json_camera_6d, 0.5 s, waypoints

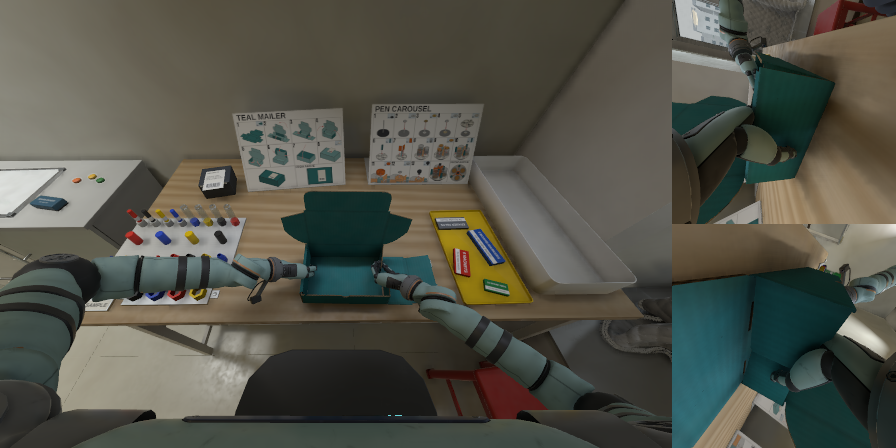R 139 127 687, -1 -41 91, -100 1 -1, 0, tips 13 35 104, 17 45 105, 5 44 105. L -98 145 698, 14 13 98, -99 4 14, 7, tips 12 -36 104, 17 -55 104, 4 -55 104. Base. Head 0 49. Camera 666, 0 -62 -78
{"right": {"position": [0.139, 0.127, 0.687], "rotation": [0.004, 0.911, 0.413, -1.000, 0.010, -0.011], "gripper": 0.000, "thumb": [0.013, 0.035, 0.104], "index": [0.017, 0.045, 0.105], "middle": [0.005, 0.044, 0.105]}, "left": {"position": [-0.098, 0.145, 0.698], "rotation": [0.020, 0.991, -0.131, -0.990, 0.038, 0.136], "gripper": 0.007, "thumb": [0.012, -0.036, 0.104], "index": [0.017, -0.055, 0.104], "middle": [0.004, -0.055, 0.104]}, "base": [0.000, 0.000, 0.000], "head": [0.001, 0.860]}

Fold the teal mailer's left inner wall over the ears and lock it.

{"right": {"position": [0.138, 0.126, 0.690], "rotation": [0.004, 0.911, 0.413, -1.000, 0.009, -0.011], "gripper": 0.000, "thumb": [0.017, 0.054, 0.096], "index": [0.016, 0.033, 0.100], "middle": [0.004, 0.038, 0.102]}, "left": {"position": [-0.098, 0.144, 0.701], "rotation": [0.020, 0.991, -0.131, -0.990, 0.037, 0.136], "gripper": 0.000, "thumb": [0.015, -0.055, 0.097], "index": [0.018, -0.053, 0.103], "middle": [0.004, -0.051, 0.103]}, "base": [0.000, 0.000, 0.000], "head": [0.001, 0.860]}
